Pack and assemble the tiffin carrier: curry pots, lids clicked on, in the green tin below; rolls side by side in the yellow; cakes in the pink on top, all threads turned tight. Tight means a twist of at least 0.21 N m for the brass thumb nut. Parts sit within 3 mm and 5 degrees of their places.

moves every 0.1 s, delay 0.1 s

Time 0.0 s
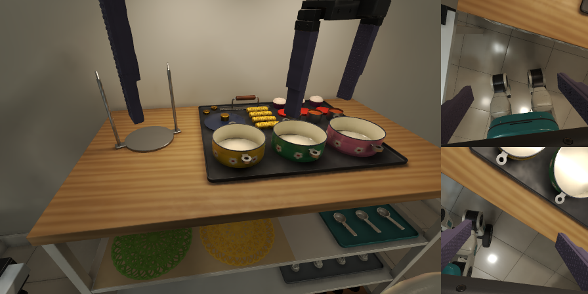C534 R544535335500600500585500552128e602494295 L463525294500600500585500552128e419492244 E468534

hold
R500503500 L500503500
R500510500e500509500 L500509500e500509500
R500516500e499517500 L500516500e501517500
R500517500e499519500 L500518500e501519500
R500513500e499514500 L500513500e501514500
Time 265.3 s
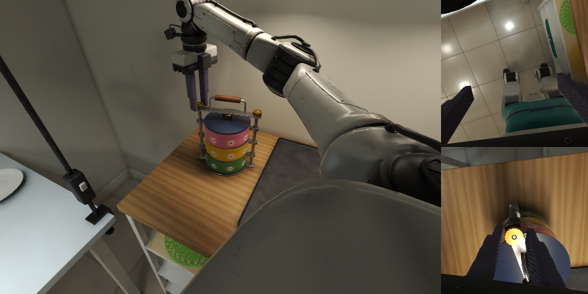C539 R485582403500600500550500587034e535534351 L438522256500600500562500579128e414482190 E447539

R500500500500445500500
R500500500500445500500
R500500500500445500500
R500500500500444500500
R500500500500444500500e501497500
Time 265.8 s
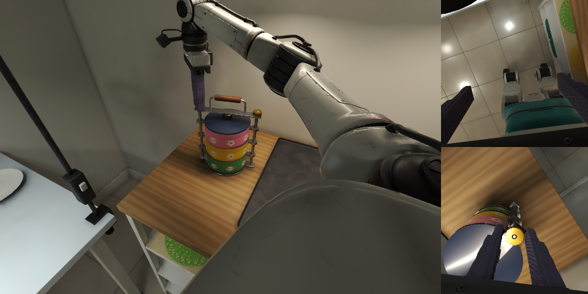C539 R484582403500600500450500587034e535534351 L438522256500600500562500579128e414482190 E447539

R500500500500445500500
R500500500500445500500
R500500500500445500500
R500500500500445500500
R500500500500448500500e501497500
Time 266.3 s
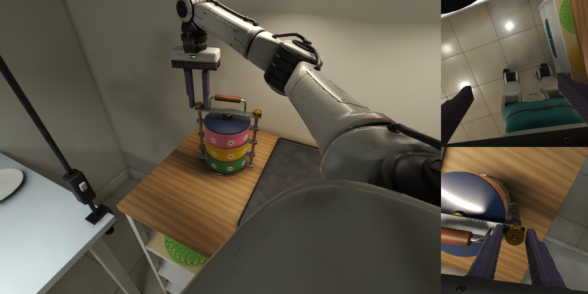C539 R485582403500600500400500501034e535534351 L438522256500600500562500579128e414482190 E447539

R500500500500467500500
hold
hold
R500500501
R500500501500500500466
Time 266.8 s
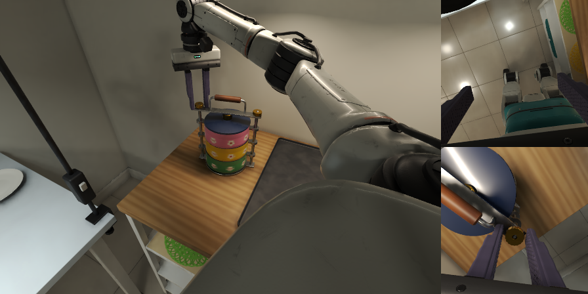C539 R485582403500600500404500472034e535533351 L438522256500600500562500579128e414482190 E447539

hold
hold
hold
hold
hold
hold
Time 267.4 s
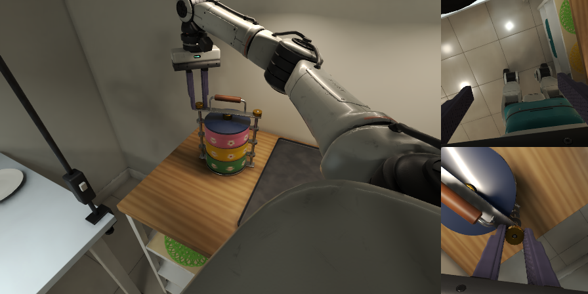C539 R484582403500600500404500472027e535533351 L438522256500600500562500579128e414482190 E447539

hold
R500500500500523500500
R500500500500547500500
R500500500500555500500
R500500500500555500500e500500500
R500500500500555500500
